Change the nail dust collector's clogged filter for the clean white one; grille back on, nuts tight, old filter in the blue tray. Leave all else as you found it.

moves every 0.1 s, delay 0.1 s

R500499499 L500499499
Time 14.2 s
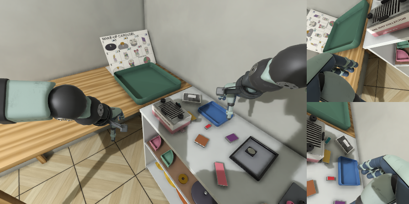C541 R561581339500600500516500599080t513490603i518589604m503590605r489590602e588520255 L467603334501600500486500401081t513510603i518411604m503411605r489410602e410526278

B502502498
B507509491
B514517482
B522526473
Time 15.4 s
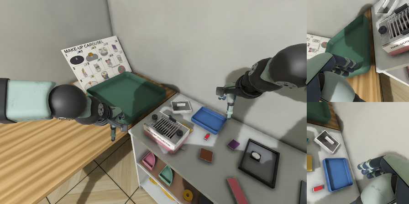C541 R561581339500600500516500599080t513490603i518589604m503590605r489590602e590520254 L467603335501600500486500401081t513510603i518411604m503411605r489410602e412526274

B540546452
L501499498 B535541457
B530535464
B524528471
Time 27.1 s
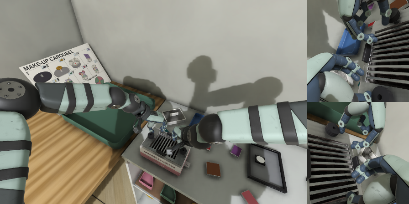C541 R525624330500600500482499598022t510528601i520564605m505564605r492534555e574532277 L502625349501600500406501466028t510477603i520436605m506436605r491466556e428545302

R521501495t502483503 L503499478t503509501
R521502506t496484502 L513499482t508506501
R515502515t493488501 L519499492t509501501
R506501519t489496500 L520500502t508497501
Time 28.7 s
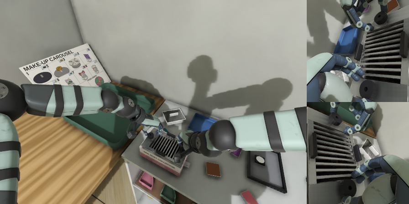C541 R529625325500600500482500598031t517519604i520564605m505564605r492534555e579531275 L498625343500600500406500466038t507487604i520436605m506436605r491466556e422545300

Rt491495501 L500501501500500500500t501496500
Rt486494501
Rt487495501 L501499499t498495499
hold
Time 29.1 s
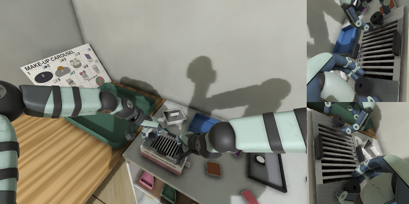C541 R529625324500600500483500598033t519517604i520564605m505564605r492534555e579532275 L497626343500600500406500466039t513488605i520436605m506436605r491466556e422545300

Rt497499500
R500499498 L500498498t500499500
L500498499
hold
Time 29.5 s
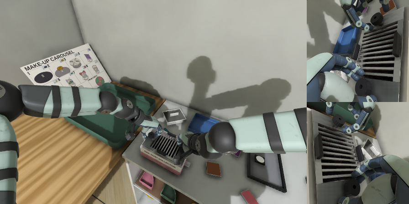C541 R529625324500600500483500598036t513515605i520564605m505564605r492534555e579531275 L497625343500600500406501466037t513486604i520436605m506436605r491466556e422545300

hold
hold
R499498505 L505499501
R500497511 L510499502
R505498513 L514500497
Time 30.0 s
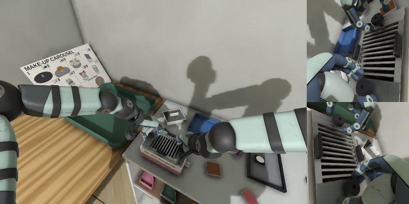C541 R529625325500600500483500598036t513515604i520564605m505564605r492534555e579531275 L498625343500600500406501466036t513485604i520436605m506436605r491466556e423545301

R511499512 L515500492500500501500
R509499516t499504500 L518499494
R501499518t499507500 L519499502500500500500t500494500
R491500515t500509500 L513500511
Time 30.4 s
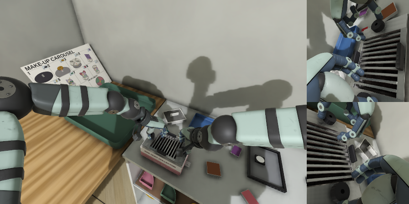C540 R532624331500600500483500598042t512509605i520564605m505564605r492534555e581533276 L504625342500600500406500466039t513488604i520436605m506436605r491466556e428544302

R482499509t502509500 L504500516t499496500
R480499498t503506500 L494499516t499499500
R481498489t507504500 L487499513
R489499482t507499500 L482500505t498503500
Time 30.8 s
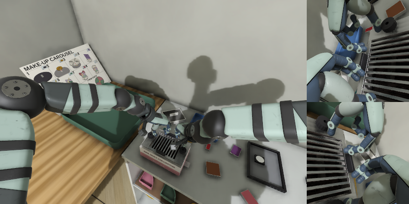C541 R527624335500600500483500599031t508520604i519563605m505564605r492534555e575533278 L506625347500600500406500466031t514481604i520439605m506436605r491466556e431545303

R499500480t505495500 L481500495t498505500
R509500483t502493501 L485500486t499509501
R515499488t499490501 L492500480t502511501
R519499498t496489501 L503501478t505511501
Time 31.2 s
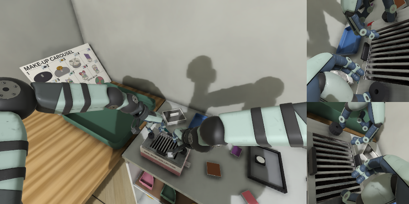C541 R526624328500600500483500598028t518523603i520564605m505564605r492534555e576531276 L500625348500600501406500466030t508479603i520436605m506436605r491466556e427545301

R519500507t493491501 L513500482t509506501
R514500515t491495500 L519499492t507501501
R505500519t490502500 L519500502t504498500e514505507
R492500516t493508500 L512501511t500496500
